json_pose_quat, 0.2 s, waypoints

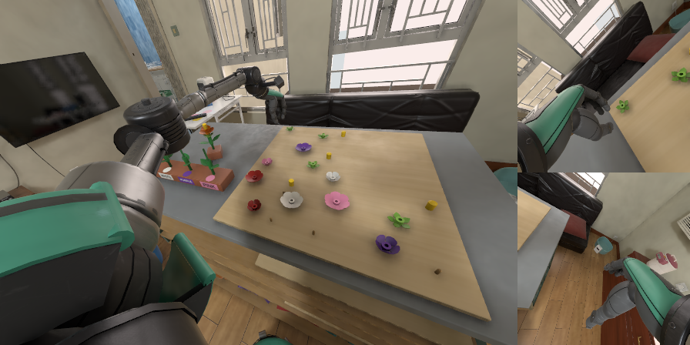R 482 -322 1134, 0 0 -100, 100 0 0, 96, tips 15 -12 123, 21 106 124, 4 106 125, -13 107 122, -28 104 102. L 691 524 929, 8 0 -100, -99 -11 -8, 22, tips 15 -28 125, 24 -65 126, 6 -66 125, -10 -40 66, -22 -39 60. Base. Head 45 30. Camera 165 64 1215, 48 61 -62, 69 -71 -16
{"right": {"position": [0.482, -0.322, 1.134], "rotation": [0.000, 0.707, 0.707, 0.000], "gripper": 0.096, "thumb": [0.015, -0.012, 0.123], "index": [0.021, 0.106, 0.124], "middle": [0.004, 0.106, 0.125], "ring": [-0.013, 0.107, 0.122], "little": [-0.028, 0.104, 0.102]}, "left": {"position": [0.691, 0.524, 0.929], "rotation": [0.028, -0.744, 0.667, -0.029], "gripper": 0.022, "thumb": [0.015, -0.028, 0.125], "index": [0.024, -0.065, 0.126], "middle": [0.006, -0.066, 0.125], "ring": [-0.010, -0.040, 0.066], "little": [-0.022, -0.039, 0.060]}, "base": [0.000, 0.000, 0.000], "head": [0.784, 0.518]}

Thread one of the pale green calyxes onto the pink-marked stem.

{"right": {"position": [0.482, -0.323, 1.134]}, "left": {"position": [0.726, 0.496, 0.903], "rotation": [0.030, -0.744, 0.666, -0.030], "gripper": 0.023, "index": [0.024, -0.064, 0.126], "little": [-0.021, -0.039, 0.060]}, "head": [0.776, 0.518]}
